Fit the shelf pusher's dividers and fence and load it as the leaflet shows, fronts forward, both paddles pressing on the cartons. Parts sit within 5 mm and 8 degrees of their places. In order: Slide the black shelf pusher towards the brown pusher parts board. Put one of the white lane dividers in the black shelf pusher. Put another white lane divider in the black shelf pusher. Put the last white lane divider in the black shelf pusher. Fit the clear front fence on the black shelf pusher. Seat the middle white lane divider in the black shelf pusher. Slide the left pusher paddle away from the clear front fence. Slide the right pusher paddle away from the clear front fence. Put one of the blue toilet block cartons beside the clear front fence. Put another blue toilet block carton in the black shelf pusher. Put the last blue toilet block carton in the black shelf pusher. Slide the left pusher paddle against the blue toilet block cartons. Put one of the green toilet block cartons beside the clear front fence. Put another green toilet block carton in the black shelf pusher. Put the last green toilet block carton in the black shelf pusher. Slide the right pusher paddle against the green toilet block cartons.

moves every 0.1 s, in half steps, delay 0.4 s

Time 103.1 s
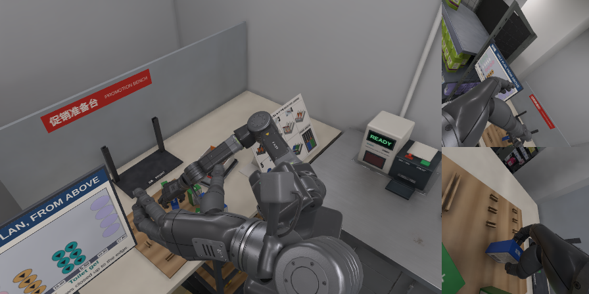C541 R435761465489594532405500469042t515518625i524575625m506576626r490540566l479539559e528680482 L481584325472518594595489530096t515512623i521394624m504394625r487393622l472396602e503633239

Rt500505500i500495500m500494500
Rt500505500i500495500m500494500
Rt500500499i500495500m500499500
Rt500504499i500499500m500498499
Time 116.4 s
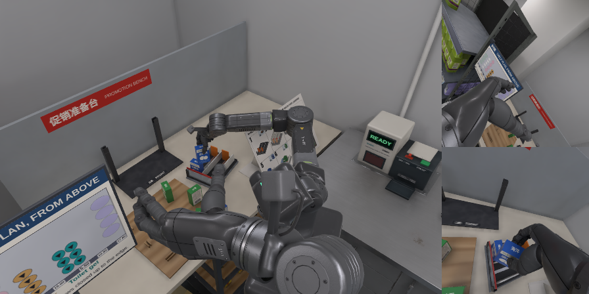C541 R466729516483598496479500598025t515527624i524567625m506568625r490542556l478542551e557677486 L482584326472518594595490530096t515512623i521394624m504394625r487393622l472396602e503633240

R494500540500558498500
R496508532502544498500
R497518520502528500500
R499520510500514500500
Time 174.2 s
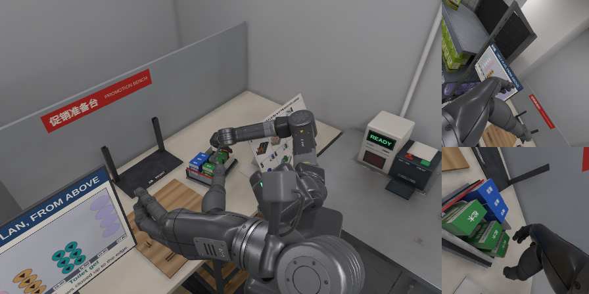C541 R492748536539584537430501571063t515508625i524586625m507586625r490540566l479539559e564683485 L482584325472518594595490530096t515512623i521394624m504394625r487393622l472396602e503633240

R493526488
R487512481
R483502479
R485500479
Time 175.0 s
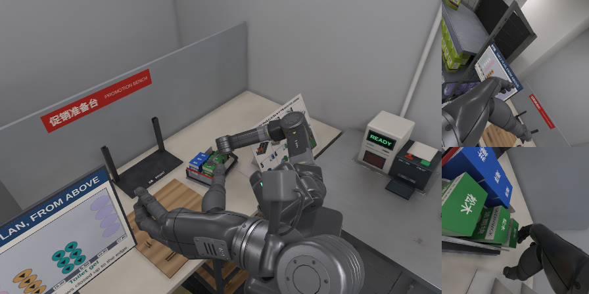C541 R497758536546583531445500583064t515508625i523586625m507586625r490540566l479539559e558685486 L482584326472518594595490530096t515512623i521394624m504394625r487393622l472396602e503633240

hold
hold
R498482500
R498462498
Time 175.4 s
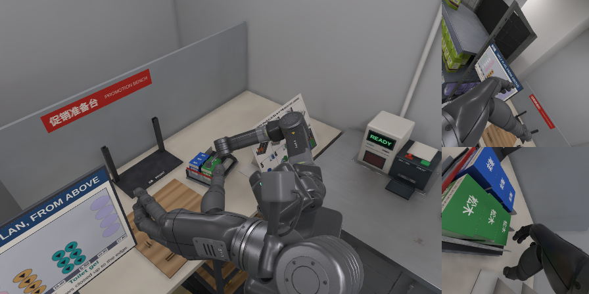C541 R496759534546583531445500583063t515508625i524586625m507586625r490540566l479539559e557685486 L482584325472518594595490530096t515512623i521394624m504394625r487393622l472396602e503633240

R496440496
R494426492t500497500i500503500m500503500
R483420479500500502500t500491500i500509500m500509500e508480498
R472422465498500504500t500486500i500514500m500514500e502474498
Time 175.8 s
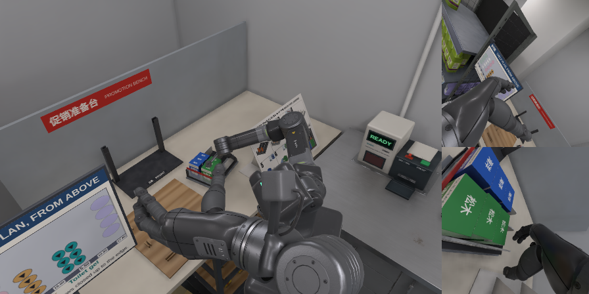C541 R496755535547583531445501583063t515508625i524586625m507586625r490540566l479539559e559684486 L482584326472518594595490530096t515512623i521394624m504394625r487393622l472396602e503633240

R461430448496500504500t500484499i500513500m499516500
R455438438496500504500t500489498
R455448442496500504500i500505499
R461456450i500503499
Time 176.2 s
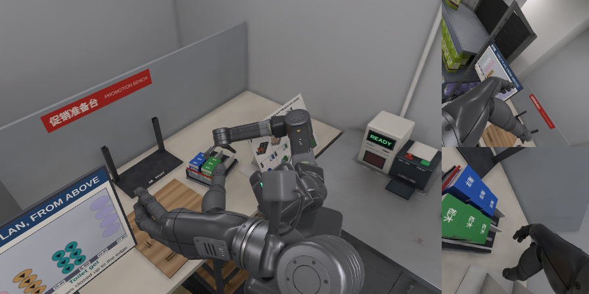C541 R493740531545584531444500583081t515499625i524595626m507595626r490540566l479539559e561681486 L482584326472518594595490530096t515512623i521394624m504394625r487393622l472396602e503633240

R474468463498500502500m500501500
R483480477
R491490490
R494496496
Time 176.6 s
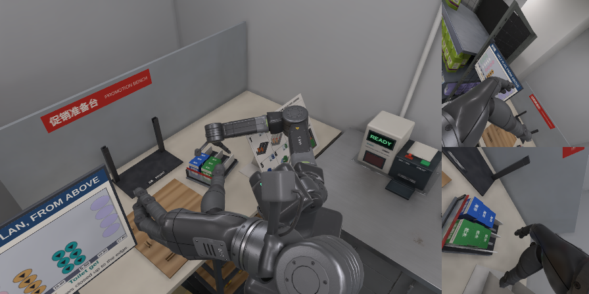C541 R485730519542586529444500583096t515488623i524605625m506606626r490540566l479539559e556677486 L481584325472518594595489530096t515512623i521394624m504394625r487393622l472396602e503633240

hold
hold
hold
hold
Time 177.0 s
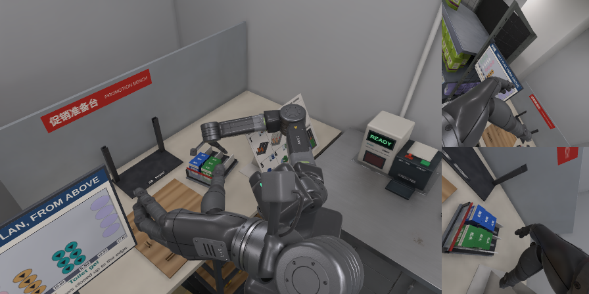C541 R483727516542586528444500583096t515488623i524605625m506606626r490540566l479539559e555676486 L482584325472518594595490530096t515512623i521394624m504394625r487393622l472396602e503633240

hold
hold
hold
hold
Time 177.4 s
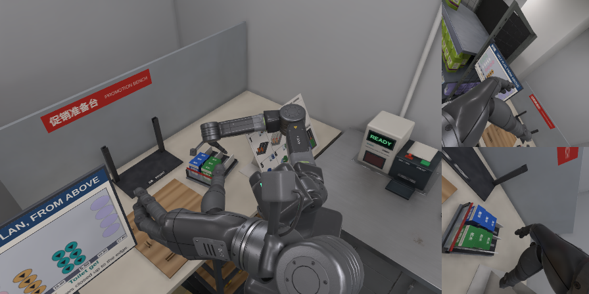C541 R483727516542586528444500583096t515488623i524605625m506606626r490540566l479539559e555676486 L482584325472518594595490530096t515512623i521394624m504394625r487393622l472396602e503633240

hold
hold
hold
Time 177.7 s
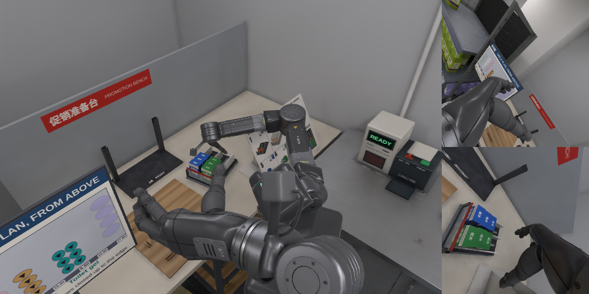C541 R483727516542586528444500583096t515488623i524605625m506606626r490540566l479539559e555676486 L482584325472518594595490530096t515512623i521394624m504394625r487393622l472396602e503633240

hold
hold
hold
hold
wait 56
done
